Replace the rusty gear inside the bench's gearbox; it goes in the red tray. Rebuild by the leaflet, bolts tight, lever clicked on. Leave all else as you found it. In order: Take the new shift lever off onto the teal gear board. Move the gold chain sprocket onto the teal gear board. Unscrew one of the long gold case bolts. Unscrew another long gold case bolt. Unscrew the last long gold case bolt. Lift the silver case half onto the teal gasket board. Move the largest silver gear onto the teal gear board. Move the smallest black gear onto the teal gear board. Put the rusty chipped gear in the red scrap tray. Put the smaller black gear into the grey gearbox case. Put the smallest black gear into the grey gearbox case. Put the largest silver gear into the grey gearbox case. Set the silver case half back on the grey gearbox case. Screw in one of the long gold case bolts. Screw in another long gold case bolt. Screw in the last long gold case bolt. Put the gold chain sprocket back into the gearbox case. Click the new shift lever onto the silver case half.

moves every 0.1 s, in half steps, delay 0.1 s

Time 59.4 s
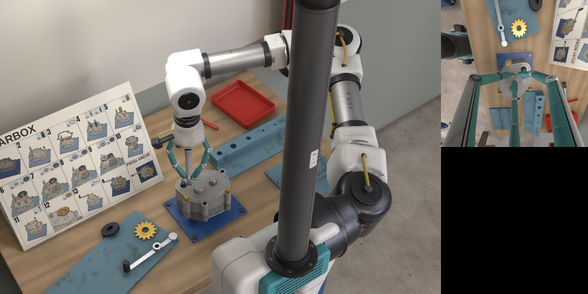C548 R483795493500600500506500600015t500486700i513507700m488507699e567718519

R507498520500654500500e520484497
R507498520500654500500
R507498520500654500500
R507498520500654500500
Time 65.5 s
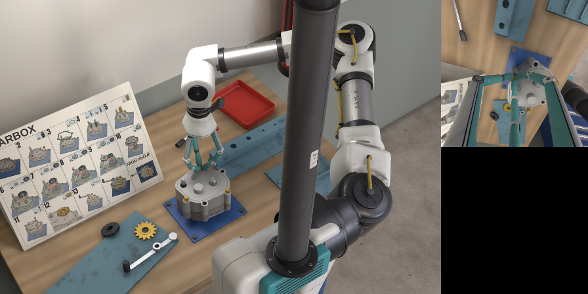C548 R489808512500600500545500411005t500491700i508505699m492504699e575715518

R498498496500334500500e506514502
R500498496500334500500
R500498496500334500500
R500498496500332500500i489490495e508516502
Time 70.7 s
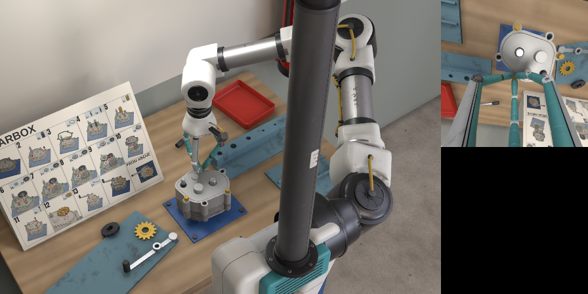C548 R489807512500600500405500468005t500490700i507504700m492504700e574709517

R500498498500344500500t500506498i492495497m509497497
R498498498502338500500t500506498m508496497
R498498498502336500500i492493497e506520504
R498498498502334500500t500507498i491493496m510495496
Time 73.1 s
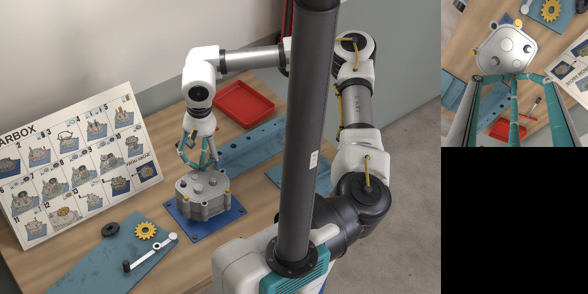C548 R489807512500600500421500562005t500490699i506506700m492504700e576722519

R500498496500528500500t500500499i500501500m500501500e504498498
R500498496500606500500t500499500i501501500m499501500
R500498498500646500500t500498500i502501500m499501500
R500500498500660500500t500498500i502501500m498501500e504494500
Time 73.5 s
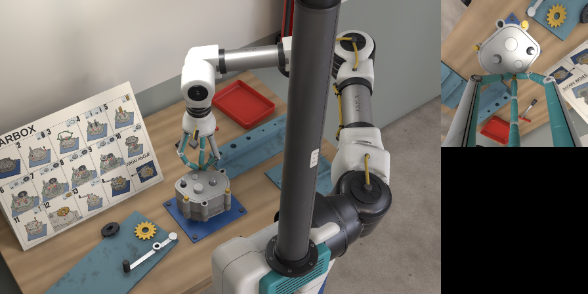C548 R489807512500600500428500569009t500489699i508507700m490506700e576722519

R500500498500664500500t500497500i503502500m497501500
R500498498502666500500t500499500
R498496498502666500500t500499500i503501499e504490498
R500496496502668500500m500500499
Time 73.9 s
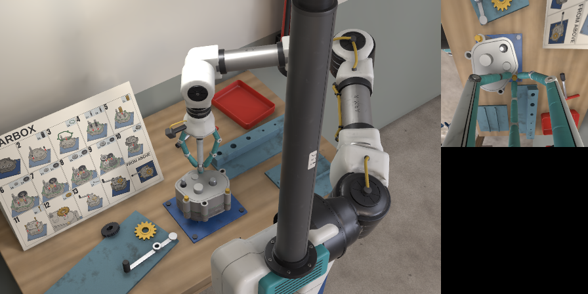C548 R489808512500600500507500600015t500486699i511508700m487507700e576721519

R500498498500668500500i501499500
R500500496500668500500e504488498
R500500498500666502500
R498496498502666500500
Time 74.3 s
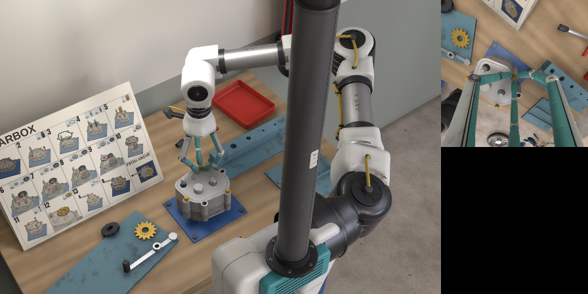C548 R489808512500600500582500557016t500486699i512508700m487507699e576720519

R498496496502666500500
R498496498500668500500
R500498498500668500500e500484496
R500498498500666500500
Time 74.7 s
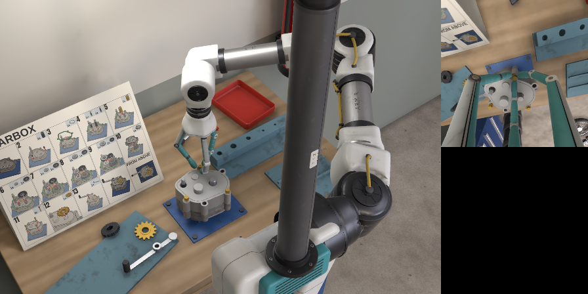C548 R489807512500600500596500471015t500486699i512508700m487507699e576718519

R500498496500666500500
R498498496502666500500
R500498496500666500500e498484496
R498498496500666500500
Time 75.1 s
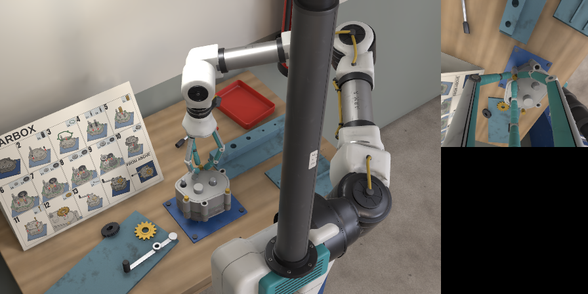C548 R489808512500600500538500407015t500486699i512507700m487507699e575715518

R498498498500668500500t500502500i497498500m502499500
R500498498500668500500t500504500i495497500m504498500
R500498498500668500500
R500498498500666500500t500504500i495497500m504498500e498482496
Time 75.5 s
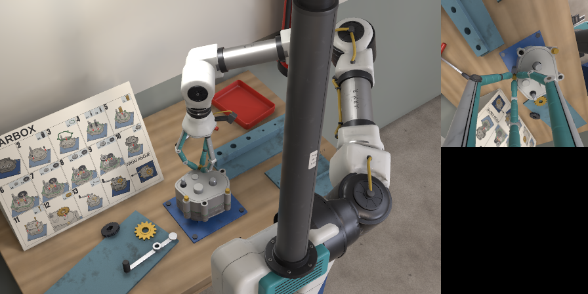C548 R489808512500600500451500413009t500489699i509506700m490505699e575712518

R498498496500658500500t500504500i495497500m504498500
R498498498500618500500t500504500i495497500m504498500
Rt500501500i499499499m501500500
R500500498500530500500t500505498i494498497m506496497
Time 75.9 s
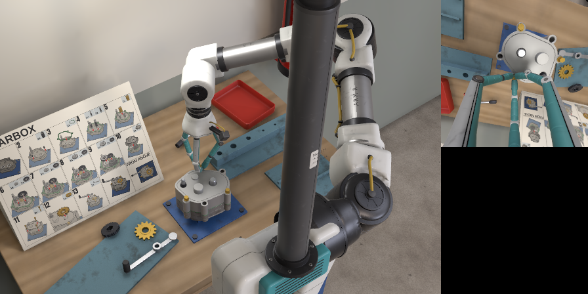C548 R489807512500600500404500472003t500491700i506503700m492505700e574709517

Rt500508497i491496496m509494496
Rt500507497i492497497m507494496
Ri491496497
R500498496500492500500m508493496
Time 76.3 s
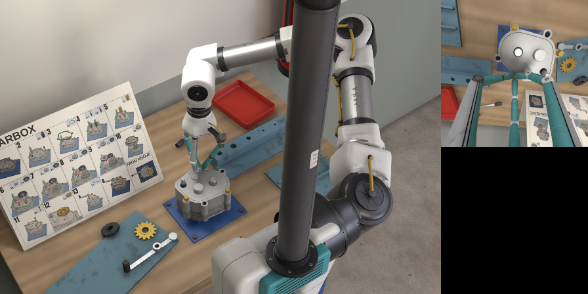C548 R489807512500600500402500480004t500491699i506503699m493505699e574709517

R498498496500450500500
R498498496500402500500m508493497
R500498496500364500500i492495497e506520504
R500498498500344500500
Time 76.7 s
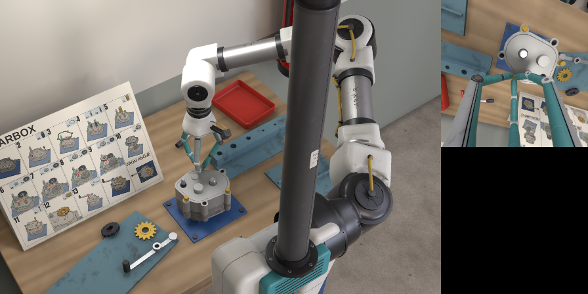C548 R489807512500600500412500452004t500490699i504504699m491503699e574710517

R498498498502338500500
R498498498502334500500t500508497i494493497m510496496e508520504
R498498498502334500500
R498498498500332500500e506514502
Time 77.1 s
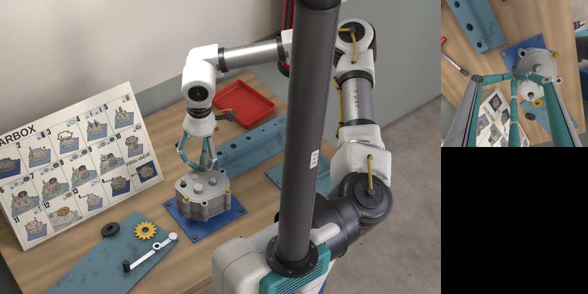C548 R489807512500600500479500402004t500490699i505505699m491503700e575713518

R498498498500332500500
R498498498500332500500i494492497
R498498498500334500500
R498498498500334500500e504514502
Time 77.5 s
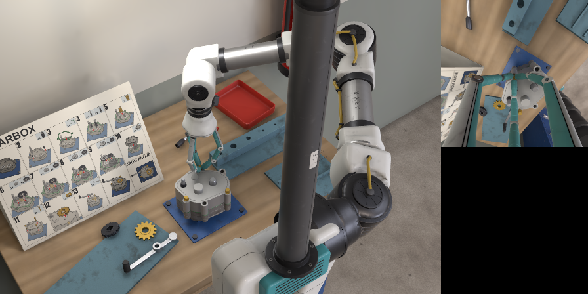C548 R489807512500600500564500423004t500490699i506504700m492504699e575715518

R498498498500334500500
R498498496500332500500
R498498496500332500500i492491496
R498498496500332500500e506516502
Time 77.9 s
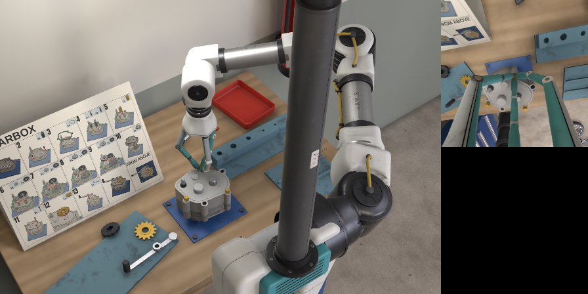C548 R489807512500600500600500502005t500491699i507505700m492504700e576717519

R498498496500334500500
R498498496500334500500
R498498496500334500500e508514502
R498498496500334500500
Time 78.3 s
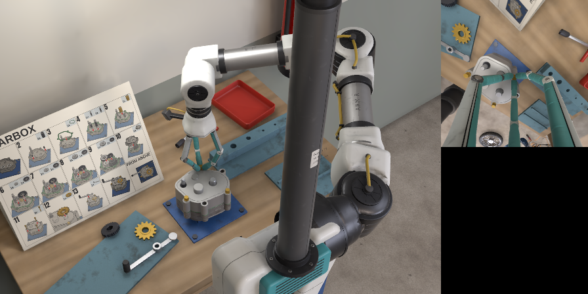C548 R489807512500600500561499579005t500491699i507505700m491504700e576720519

R500498496500332500500e510510500
R500498496500332500500
R500498496500332500500i492490496m511496496
R500500496500334498500e504508500
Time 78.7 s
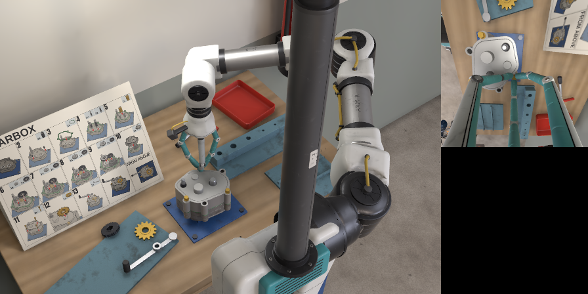C548 R489807512500600501477499597005t500490699i507504700m491504700e576721519

R500498496500334498500
R500498496500350498500t500506498i494493497m508497497
R500498496500432500500t500502499i498498499m502499499
R500498498500528500500t500499500i500501500m499500500
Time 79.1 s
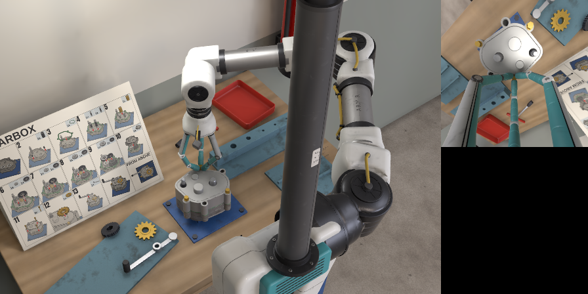C548 R489807512500600500412500547006t500490699i507504700m491504699e576722519

R500498498500606500500t500499500i501501500m499501500e500498500
R500498498500646500500t500498500i501501500m498501500
R498498498500660500500t500498500i502501500m498501500e500486498
R498496498500664500500t500497500i503502500m497501500
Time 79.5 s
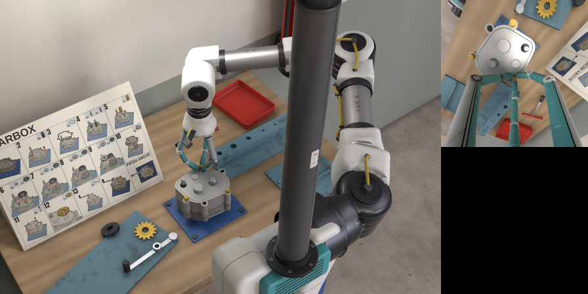C548 R489807512500600500444500583010t500488699i509505700m489506700e576723519

R500498496500666500500t500499500
R500500496500668500500i502501500m499501500
R500500498500668500500e504492500
R500498498502666500500t500499500
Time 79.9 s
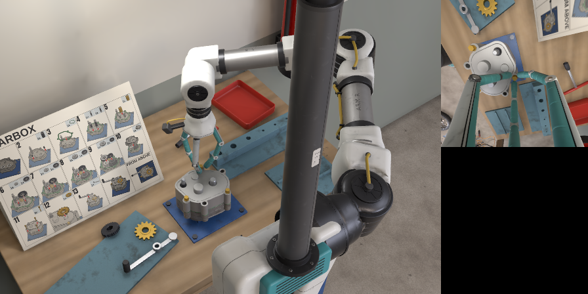C548 R489807512500600500529500596015t500486699i512507700m487507700e576721519

R500496496502666500500
R498496498502666500500i500500499e500488498
R498496498502668502500
R498498498500668500500
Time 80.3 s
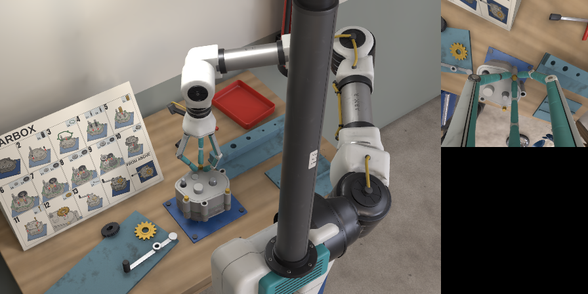C548 R489807512500600500593500537016t500485699i512507700m487507700e576719519

R500500496500668500500
R500500496500666500500
R500498496500666500500e500482496
R500496496502666500500
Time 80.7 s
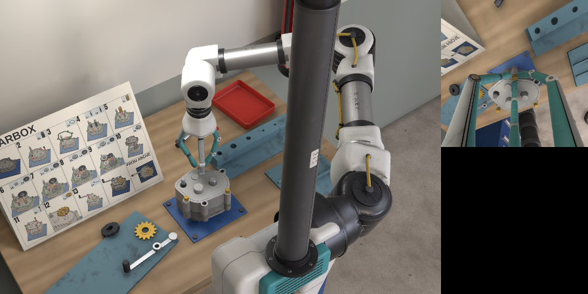C548 R489808512500600500587500451016t500485699i512507699m487507700e576718519

R498496498500666500500
R498498498500666500500
R500498498500668500500e500484496
R500498498500668500500t500502500i498499500m503498500
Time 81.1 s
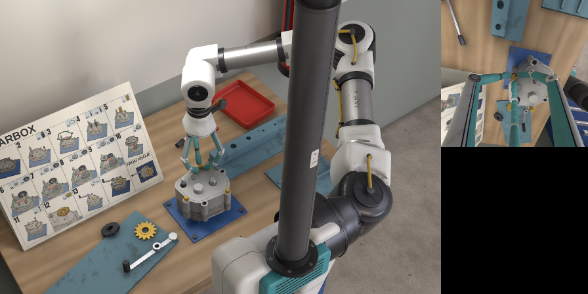C548 R489807512500600500516500401016t500485699i512507699m487507700e575715518

R498496496502668500500t500504500i496498500m505497500
R498498496500666500500t500504500
R500498498500666500500t500504500i496498500m505497500e498484496
R500498498500658500500t500501500i499499500m502499499
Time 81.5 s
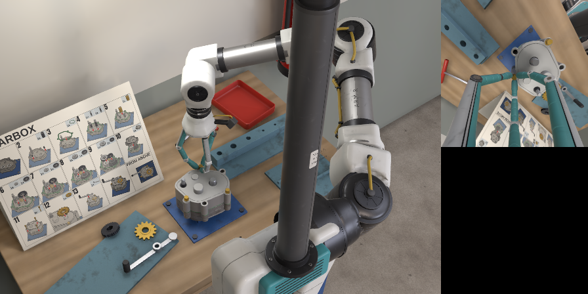C548 R489807512500600500433500426009t500488700i509505699m491505700e575712518

R500498498500618500500t500505498i494497498m507495497
Rt500507497i492496496m508493495
R500498498500530500500i491496496m509492496
hold
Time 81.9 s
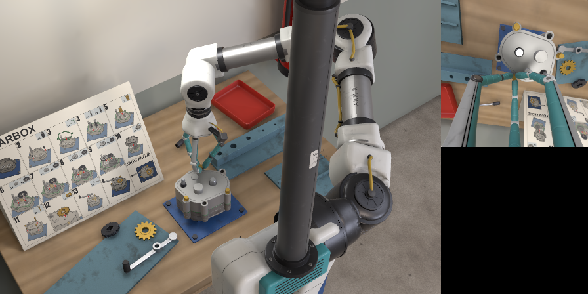C548 R489808512500600500403500477006t500490699i508504699m493505699e574710517

hold
Ri491497497
R500498496500492500500
R500498496500450500500
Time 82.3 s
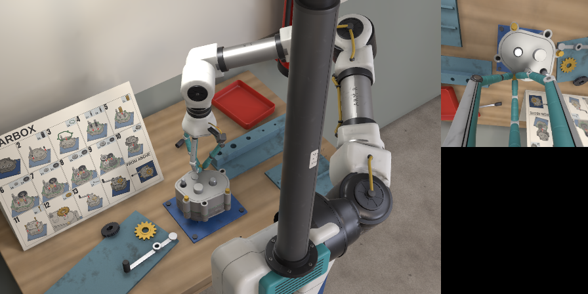C548 R489808512500600500402500479006t500490699i508504699m493505699e574710517

R500498496500402500500
R500496496500364500500e508518504
R500496498500344500500
R498498498500338500500i494495497
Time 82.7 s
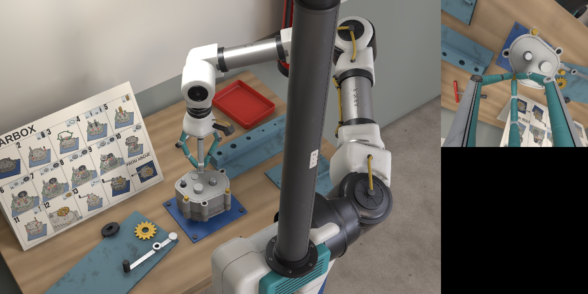C548 R489807512500600500424500435006t500490699i507505699m492504700e575711517

R498498498502334500500e504514502
R498498498502334500500
R498496498502332500500
R498496498500332500500
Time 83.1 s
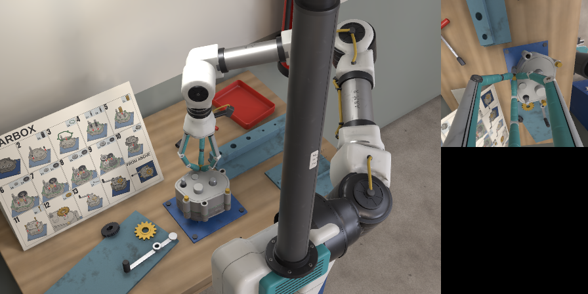C548 R489808512500600500502500400006t500490699i507505699m492504699e575714518

R498498498500334500500e508518504
R498498498500334500500
R498498498500334500500
R498498498500332500500e506514502
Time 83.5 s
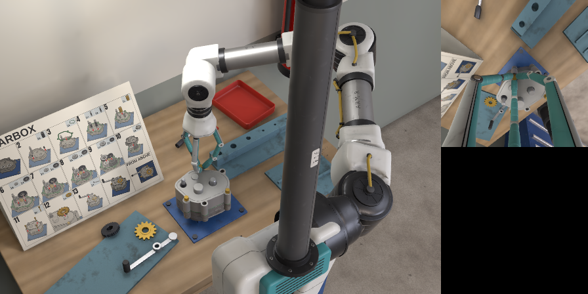C548 R489807512500600500579500439006t500490699i508506699m492504699e576716518

R498498498500332500500
R498496498502332500500i493493497m510495496
R498496496502334500500
R498498496500334500500e506514502
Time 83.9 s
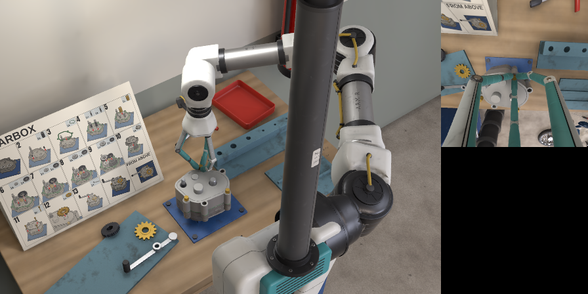C548 R489807512500600500597500524006t500490699i508506699m492504700e576718519

R498498496500334500500
R498496496500332500500e508508500
R498496496500332500500
R498496496500332500500
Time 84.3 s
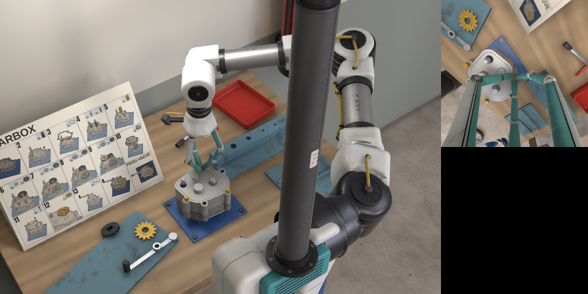C548 R489807512500600500542500591006t500490699i507505699m492504700e576720519

R498498496500334500500
R498498496500334500500e506512502
R498498496500334500500
R498496496500332498500
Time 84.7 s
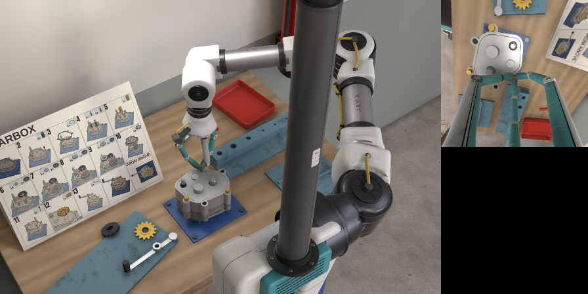C548 R489807512500600500456500590006t500490699i507505699m492504699e576722519

R498496496500350498500t500504499i495495498m508496497e502506500
R500498496500432500500t500502499i498499499m503499499
R500498496500528500500t500500499i500501500m500501500
R500498496500606500500t500499500i501501500m499501500
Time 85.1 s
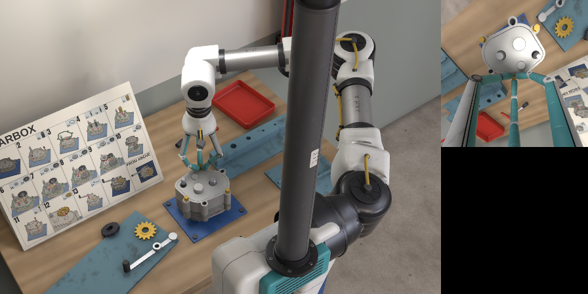C548 R489807512500600500410500544007t500489699i508505699m491504700e576723519

R500498498500646500500t500498500i502501500m498501500e504492498
R500498498500660500500t500498500i502501500
R500498496500664500500
R500498496500666500500e504492500
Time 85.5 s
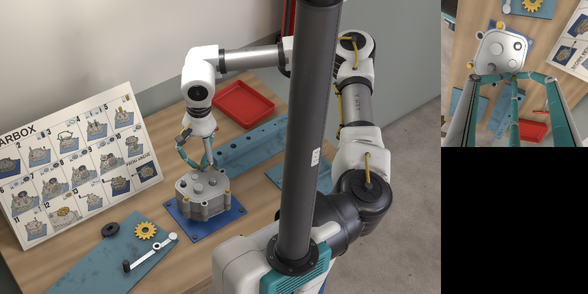C548 R489807512500600500463500593012t500487698i510506699m489506700e576722519

R498498498500666500500t500501500i501500500m499501500
R498498498502668500500t500500501m498501500
R500496498502668500500e502488498
R500498496502668500500i501500500
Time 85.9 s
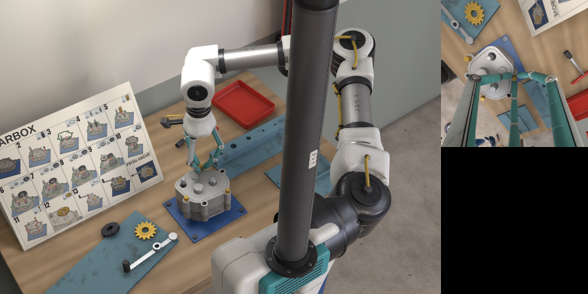C548 R489807512500600500549500587013t500487699i511507699m488507700e576720519

R500498498500666500500t500499500
R500498498500666502500
R500498498500666502500i501501500
R500498496502668500500e502486496
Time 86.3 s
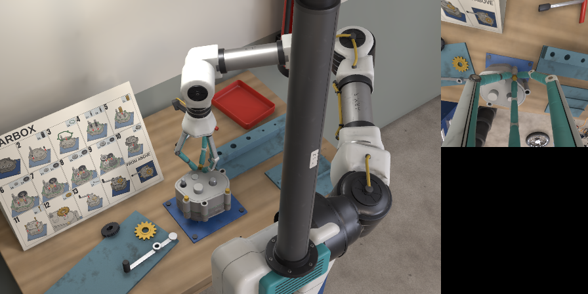C548 R489807512500600500599500516015t500486699i512507699m487507700e576719519

R500498496500668500500
R498498498500666500500e496480496
R498498498500666500500
R498496498500666500500
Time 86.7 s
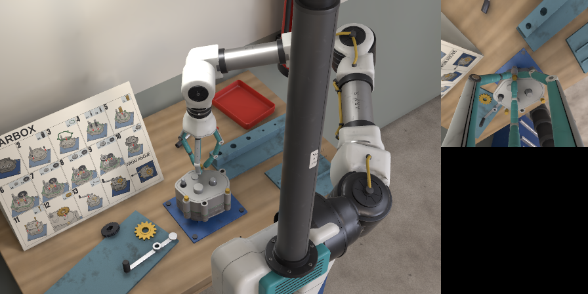C548 R489808512500600500574500433016t500486699i512507699m487507700e576717519

R500498496500666500500e498484496
R500498496500668500500
R500498496500668500500t500502500i498499500m503499500
R498496496500668500500t500504500i496498500m505498500
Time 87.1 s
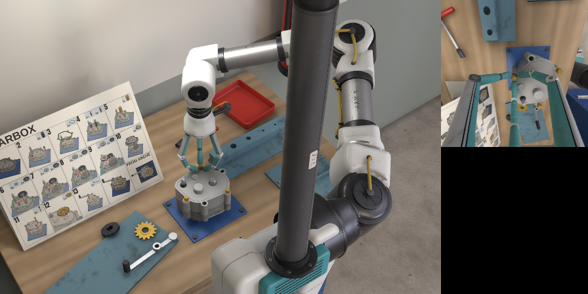C548 R489808512500600500494500400016t500486699i512507699m487507700e575714518

R500496498500666500500t500504500e498482496
R500498498500666500500t500504500i496498500m505497499
R500498498500658500500t500499500i496497500m501499500
R500500496500618500500t500502499i498499499m503498499
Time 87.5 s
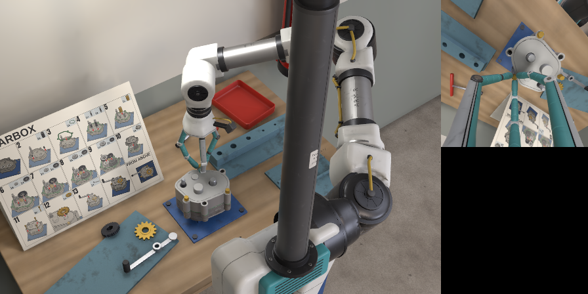C548 R489807512500600500418500442008t500489700i509506700m492506700e575711517

Rt500506498i494497497m508495497
R500498498500530500500t500509497i492497497m509493496
Ri492497497m508492496
Rt500507498
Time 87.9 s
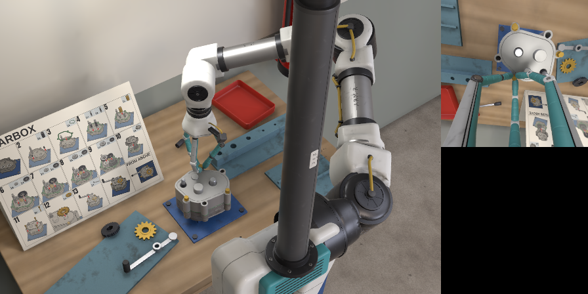C548 R489807512500600500402500479006t500490699i508504699m493506700e574710517

Rt500506498
R498498498500492500500t500507498i491497497m508491496
R498498498500450500500m509491496
R498498498500402500500t500508497i490497496
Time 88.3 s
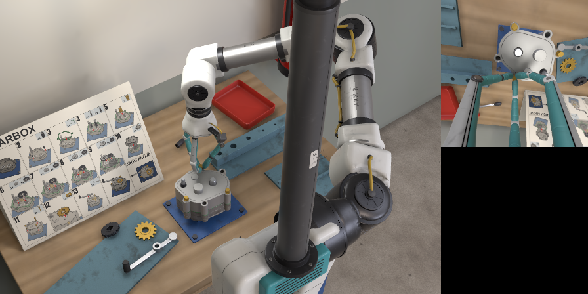C548 R489807512500600500403500478006t500490699i508504699m493506700e574710517

R500498498500364500500e508518504
R500498498500344500500
R498498498500338500500i492495497
R498498498502334500500e506514502
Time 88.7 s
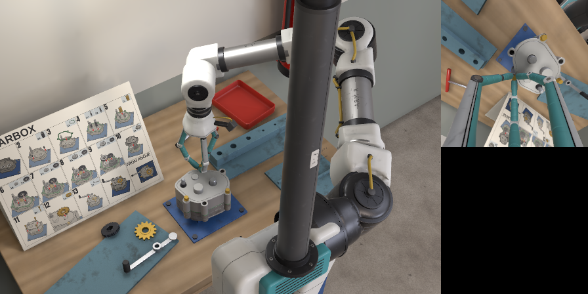C548 R489807512500600500439500420005t500490699i507506699m492504700e575712518

R498498498502334500500
R498498498502332500500
R498498498500332500500
R498498498500332500500t500507498i492494497m511493496e508520504
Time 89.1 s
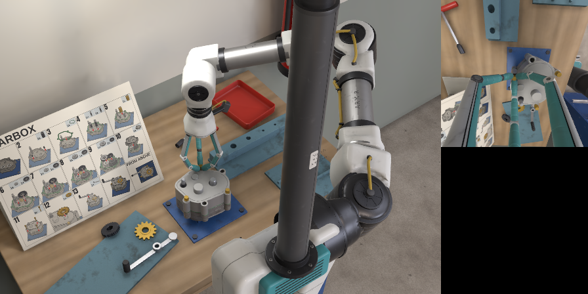C548 R489807512500600500524500403005t500491699i507506699m492505700e575714518

R498498496500334500500
R498498496500334500500
R498498496500334500500
R498498496500332500500e506512502
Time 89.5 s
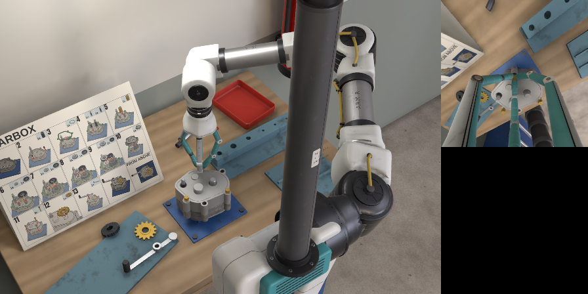C548 R489807512500600500591500458005t500491699i508505699m492505700e576717519

R498498496502332500500
R498498496502332500500
R498498496500334500500e504514502
R498498496500334500500
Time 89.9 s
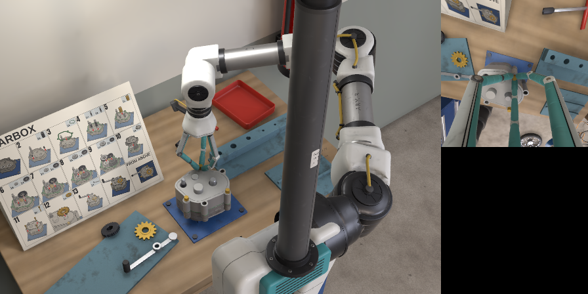C548 R489807512500600500589500545005t500491699i507506699m492505700e576719519

R498498496500334500500i492493496m511493495e508508500
R498498496500332500500
R498498496500332500500
R498500496500332500500
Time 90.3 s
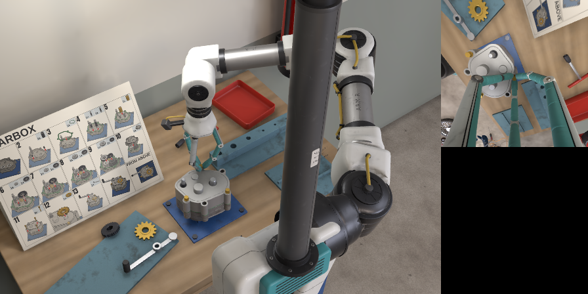C548 R489807512500600500521500598005t500491699i507505699m492505700e576720519

R500498498500334500500
R500498496500334500500e506508500
R500498496500334498500
R498498496500342498500
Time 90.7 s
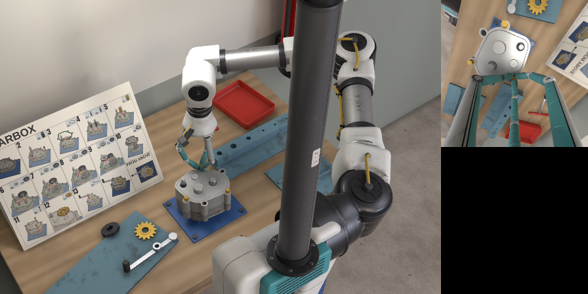C548 R489807512500600500437500578005t500490699i507505699m492505700e577722519

R498494498500382500500
R500492498500430500500
R500490498
hold
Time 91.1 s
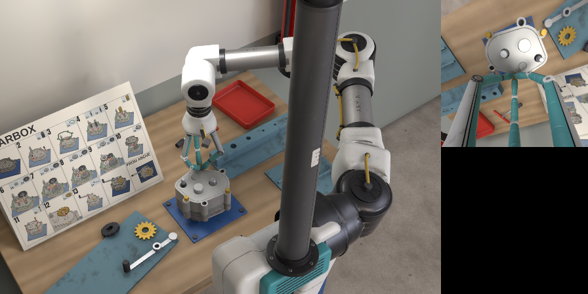C548 R489807512500600500404500528004t500491699i507503698m493504699e577723519

hold
Ri491496497m510494496
hold
hold
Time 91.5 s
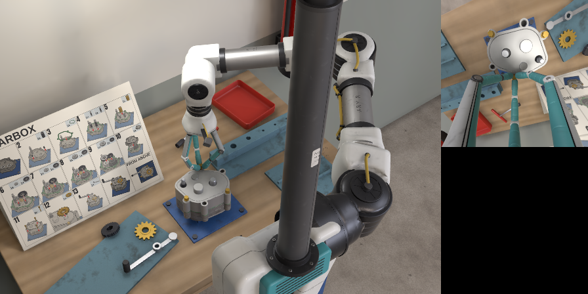C548 R489806512500600500403500525005t500490699i508504699m493505699e577723519

R500500496t500510496i488494495m512492494
R500502496t500508497i490496496m510493496
R500504496t500502499i497498499m503498499
Rt500499500i501500500m499500500
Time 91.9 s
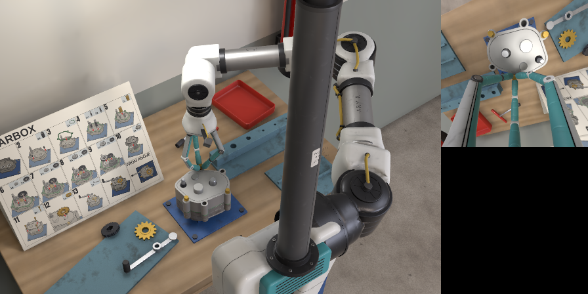C548 R489806512500600500403500525005t500490699i508504699m493505699e577723519

Rt500498500i502500500m499501500
Rt500498500i502501500m499501500
Rt500498500i502501500m499501500
Rt500498500m498501499
